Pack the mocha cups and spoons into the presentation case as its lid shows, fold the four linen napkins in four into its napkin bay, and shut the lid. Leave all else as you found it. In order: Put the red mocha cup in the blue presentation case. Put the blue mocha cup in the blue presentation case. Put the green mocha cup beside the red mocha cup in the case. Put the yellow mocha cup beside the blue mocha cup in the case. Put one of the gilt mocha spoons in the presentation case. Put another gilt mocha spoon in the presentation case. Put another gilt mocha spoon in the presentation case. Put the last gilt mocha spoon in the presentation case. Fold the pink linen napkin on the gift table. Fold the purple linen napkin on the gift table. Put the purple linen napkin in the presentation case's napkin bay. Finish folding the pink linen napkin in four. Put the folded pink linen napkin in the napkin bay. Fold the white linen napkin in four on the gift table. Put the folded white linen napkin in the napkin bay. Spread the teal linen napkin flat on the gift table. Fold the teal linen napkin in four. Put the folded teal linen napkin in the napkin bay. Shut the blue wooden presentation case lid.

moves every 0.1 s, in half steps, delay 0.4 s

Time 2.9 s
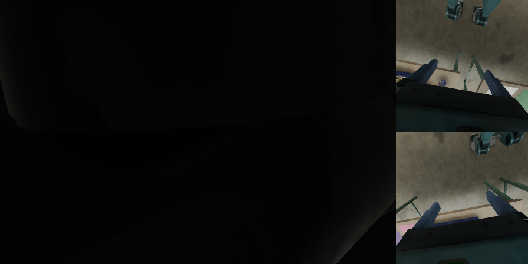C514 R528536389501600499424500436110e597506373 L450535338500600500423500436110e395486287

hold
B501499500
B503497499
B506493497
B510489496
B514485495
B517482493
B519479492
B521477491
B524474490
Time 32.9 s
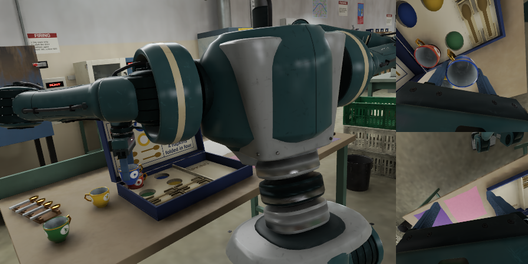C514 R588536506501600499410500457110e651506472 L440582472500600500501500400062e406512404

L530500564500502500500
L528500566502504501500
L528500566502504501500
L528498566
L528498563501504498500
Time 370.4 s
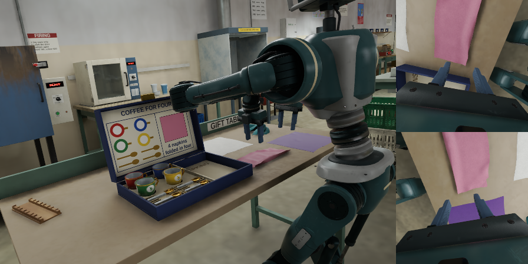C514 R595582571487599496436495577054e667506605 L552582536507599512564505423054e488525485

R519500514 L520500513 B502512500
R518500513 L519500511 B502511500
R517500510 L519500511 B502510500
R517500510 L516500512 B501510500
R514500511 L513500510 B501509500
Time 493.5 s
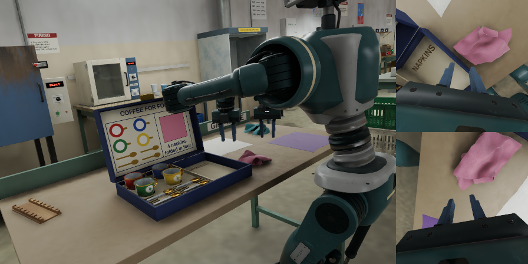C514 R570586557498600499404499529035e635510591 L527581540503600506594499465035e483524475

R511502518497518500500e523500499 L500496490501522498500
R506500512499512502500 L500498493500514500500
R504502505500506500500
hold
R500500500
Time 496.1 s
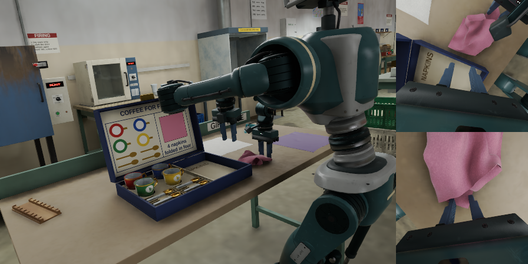C514 R566610554498600498440500580031e627524589 L527580536506600508577500436035e480523470

R500506500500500500490
R502506501500500500490
hold
hold
hold
R502506501500500500492
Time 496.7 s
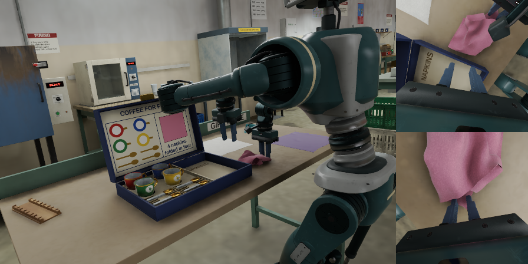C514 R566610554498600498440500580020e627524589 L527580536506600508577500436035e480523470

R502506501500500500492
hold
hold
hold
hold
hold
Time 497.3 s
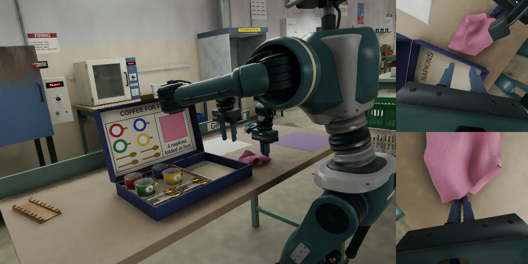C514 R566610554498600498440500580007e627524589 L527580536506600508577500436035e480523470

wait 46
R503504500499498502500
R502502501498496503500
R502500501496494505495
R502496501495492504500
R502494501495492504500
R502488501496494505500
R502484501496496505500
R505478504
R506472505
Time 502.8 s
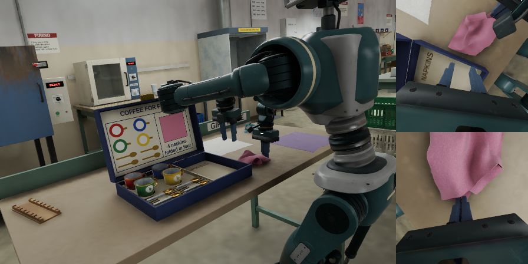C514 R566610554495600496437500577002e629524590 L527580536506600508577500436035e480523470

R505468506
R504470505
R503478502
R503488502
hold
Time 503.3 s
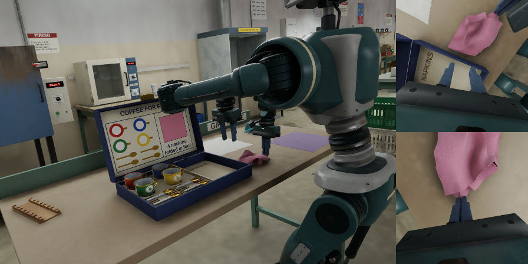C514 R567605555492599493434500575002e633521590 L527580536506600508577500436035e480523470

R500498500500498500500
hold
hold
hold
R500492500 L498500499500502500500
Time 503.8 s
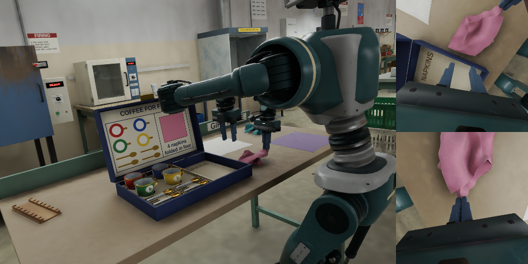C514 R568600556492599493435500576002e635519591 L527580536506600508577500436035e480523470

R498480499 L496500495
R496462499 L491500488500504500500
R494448498 L487500483500508500500
R492438497e500464503 L486500482500508500500
R492434497 L486500482500508500500
R492434497 L486500482500508500500
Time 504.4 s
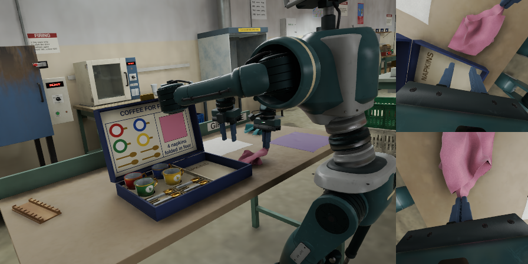C514 R568598556492599493434500575002e636518591 L527580536506600507576500436035e480523470

R492436497 L484500481500508500500
R492436497 L485500479500508500500
R492436497 L487500480500508500500
R492434497 L487500483500508500500
R492434497 L489498484498508499500
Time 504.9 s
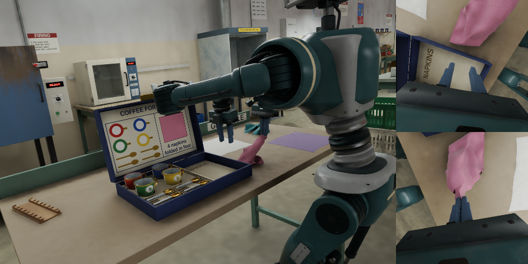C514 R566582556492599494434500575002e636510591 L523580531507600507572500430035e478523464

R491436496e495462496 L489498484
R489436494e491464496 L491496486
R488436493e491468496 L492496487
R488436493 L494496488
R488436493 L493496490
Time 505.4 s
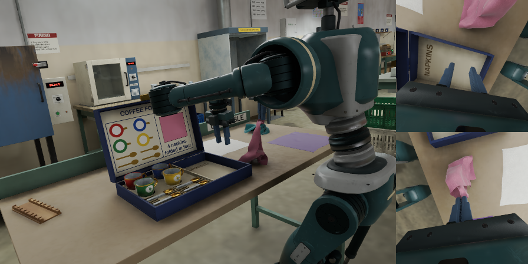C514 R564564555492600494434500575002e635502591 L520579526508599507566500425035e476522458

R488436493 L493496490
R488436496 L492496487
R488436496 L494496488
R488438493 L493496490
R488444493 L493496490
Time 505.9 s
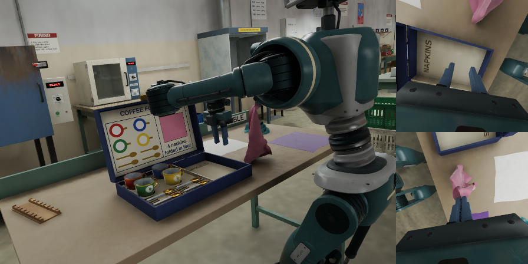C514 R561547553493600494434500575002e632494589 L518578523508600506566500425035e475521454

R492458497 L496496492
R497472498 L498498496
R498486499
L498500499
hold
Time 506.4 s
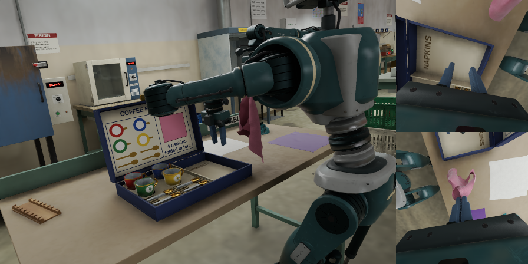C514 R557531552493600494434500575002e629486587 L516577520508600506566500425035e474521451

hold
hold
hold
hold
hold
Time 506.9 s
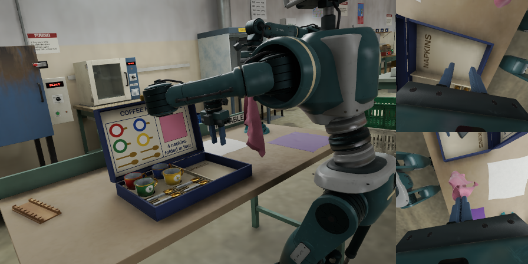C514 R557527552493600494434500575002e628485586 L515577519508600506566500425035e474521450

R494502495e497492498 L498500499
R488502489 L497500498
R477504481 L495500494
R470508473 L493500492
R475516479 L493500492
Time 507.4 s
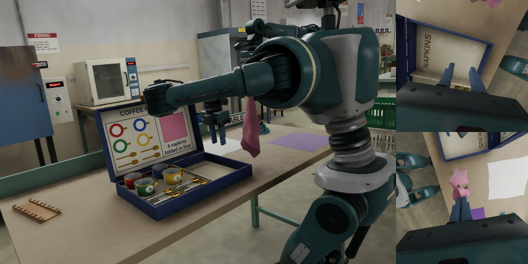C514 R557527552493600494434500575002e628485586 L515577519508600506566500425035e474521450

R488524489499500502500 L495500496
R503532502 L498500499
R515540513
R520544520
R522544521
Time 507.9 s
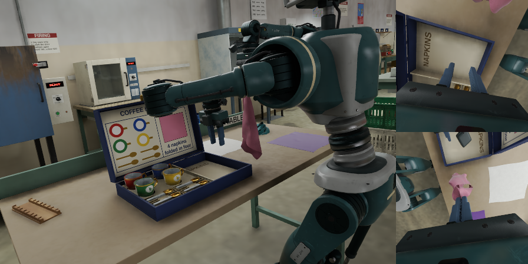C514 R551529547493600494434500575002e621483585 L514577518508600506566500425035e474520448

R523542522 L503500502
R527540525 L508502506
R531538525 L513504510
R531534528501500498500 L518504513
R531534528 L521504515
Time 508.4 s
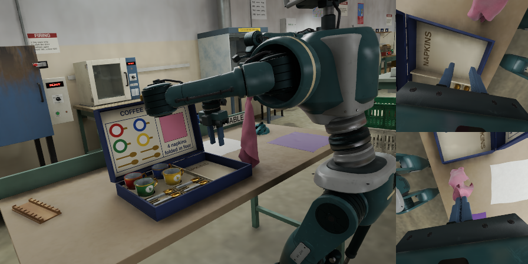C514 R555539550492599493434500575002e626489588 L514577518508600506566500425035e473520448

R533532529e543514502 L521504515
R533532529 L521504515
R533532529 L521504515
R533534529 L521504515
R533532529 L521506515e507498525
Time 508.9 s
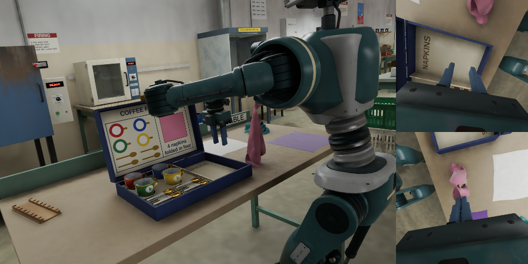C514 R562549557493600494434500575002e636496590 L517578520508600506566500425035e474521452

R533532529 L523506517
R533532529 L525504521
R533532529 L528506523
R533530529 L533506527
R533530529 L536506529
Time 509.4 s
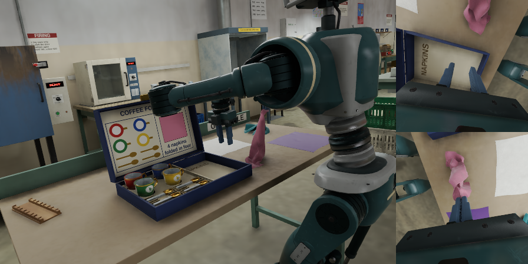C514 R571558565493600493434500575002e647501590 L523579524508600506566500425035e476522459

R535530531 L537508530
R535530531 L539508531
R535530531 L539508531
R533530529 L537508530
R533530529 L537508530
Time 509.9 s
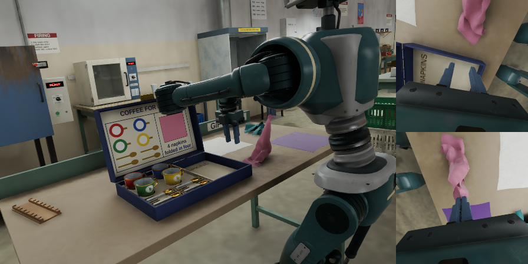C514 R580566572493599493434500575002e658505588 L531581531508600506566499425035e480523468

R535530531 L537506530
R535530531 L537506530
R534530528 L536508532
R530526527 L533508529
R522520521 L526504522
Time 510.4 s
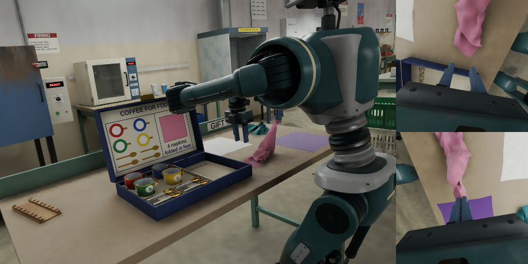C514 R589574580493600493434500575002e667509584 L541583539508600506566499425035e486525479

R515512513 L516502512
R508506506 L508502506
hold
hold
hold
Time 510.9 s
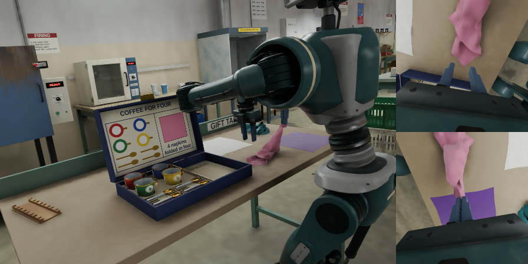C514 R597581587493599493434500575002e674511581 L550584546508600506566499425035e493527488

L500500503502504501500
R500500500499500502500 L501502506502510501500
R500500500496500505500 L503504510499520502500
R500500500495500506500 L505506514499526502500
R500500500495500506500 L508508516499530502500
R500500500495500506500 L507510518500532503500
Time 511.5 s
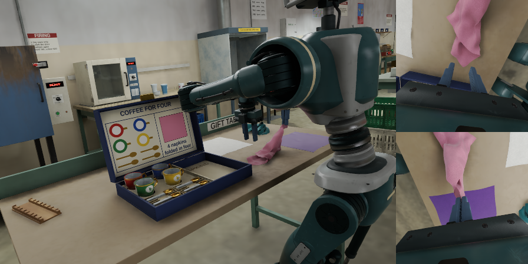C514 R598582588493600493434500575002e675512581 L551585547508599507565500424035e494527489

R500500500494500505500 L505508516500534503500
R500500500494500505500 L505508516498534503500
R500500500494500508500 L507508518498532503500
R500500500494500508500 L507508518500532503500
R500500500495500506500 L504508518500532503500
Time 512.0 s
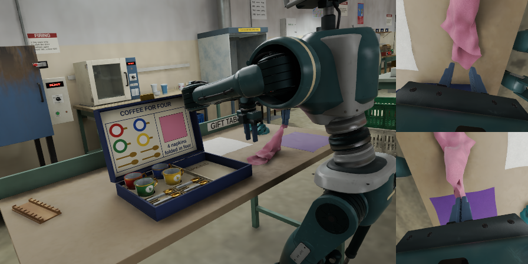C514 R598582588488599490434500575002e677512579 L552587551507600504546501411035e497527493

R500500500495500506500 L504508518499534502500
R500500500495500506500 L507510518499534502500
R500500500494500505500 L507510518500532503500
R500500500494500505500 L507508518500532503500
R500500500495500506500 L507508518500532503500
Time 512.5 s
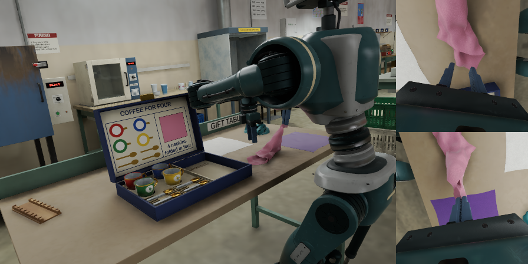C514 R598582588482597484434500575002e679512578 L554589555506600502517501401035e502526497

R500500500495500506500 L507510518499532502500
R500498500495500506500 L510514520499532502500
L512518521500532503500
R500500500 L515520523502534501500
L517522525502534501500
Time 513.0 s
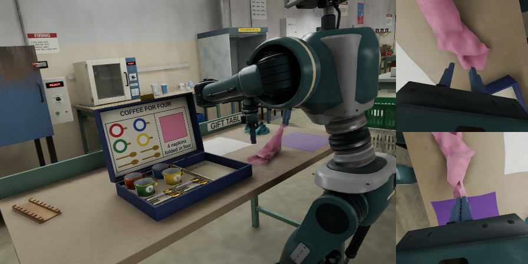C514 R598582588477595480434500575002e680512577 L556591560504600500486500401035e508526501

L517524525502532501500
L518524523502532501500
L518522523502532501500
L518522523502532501500
L516520522500530503500
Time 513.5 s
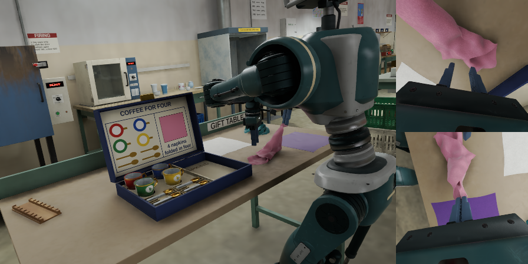C514 R598582588474594478434500575002e681512576 L559596566502600499457500410035e516528505

L511516518502522501500
L506510512502514501500
L502504504
hold
L500500500
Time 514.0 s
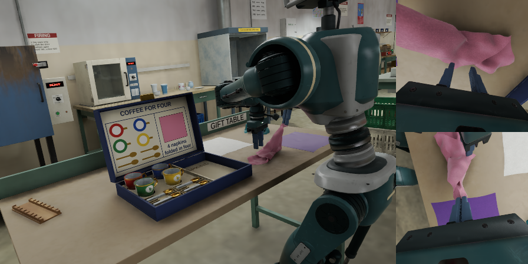C514 R598582588474594478434500575002e681512576 L564602572500600499433500426035e526530509

L499500502500500500500
hold
hold
L500504500
L502508501
